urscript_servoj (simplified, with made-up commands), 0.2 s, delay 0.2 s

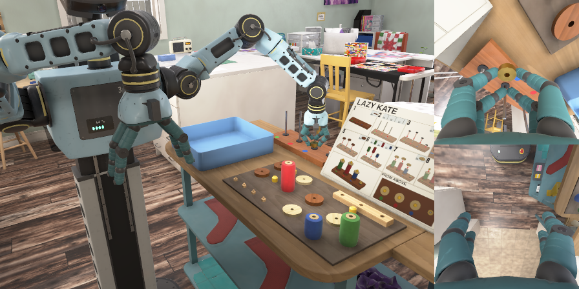R joints 120 13 -101 68 119 -97 -36, 508 -43 1154, 0 0 -100, 0 100 0, 112, tips 19 -66 131, 19 66 131, -19 66 131, -19 -66 131. L joints -2 124 -61 85 129 -46 7, 193 710 916, -17 18 -97, -72 -69 0, 23, tips 18 20 131, 19 -19 131, -19 -7 127, -19 8 127. Torso joints 703. Base. Camera 1049 -229 1408, -80 48 -37, 53 85 -5
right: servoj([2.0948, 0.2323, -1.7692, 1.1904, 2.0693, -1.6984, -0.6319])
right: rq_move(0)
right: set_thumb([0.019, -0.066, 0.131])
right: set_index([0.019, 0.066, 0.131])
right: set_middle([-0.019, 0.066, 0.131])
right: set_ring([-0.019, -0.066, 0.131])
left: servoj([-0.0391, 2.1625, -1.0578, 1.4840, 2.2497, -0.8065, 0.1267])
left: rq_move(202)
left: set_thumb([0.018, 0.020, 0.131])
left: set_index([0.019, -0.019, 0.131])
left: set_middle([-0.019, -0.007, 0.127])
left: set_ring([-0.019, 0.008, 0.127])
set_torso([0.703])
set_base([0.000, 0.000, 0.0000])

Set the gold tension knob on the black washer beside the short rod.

right: servoj([2.0952, 0.2340, -1.7694, 1.1924, 2.0689, -1.6981, -0.6315])
left: servoj([0.0368, 1.9732, -1.0240, 1.1947, 2.1669, -0.8587, -0.3081])
left: rq_move(237)
left: set_thumb([0.018, 0.013, 0.129])
left: set_index([0.019, -0.007, 0.127])
left: set_middle([-0.019, -0.008, 0.127])
left: set_ring([-0.019, 0.008, 0.128])
set_base([0.000, 0.000, -0.0002])
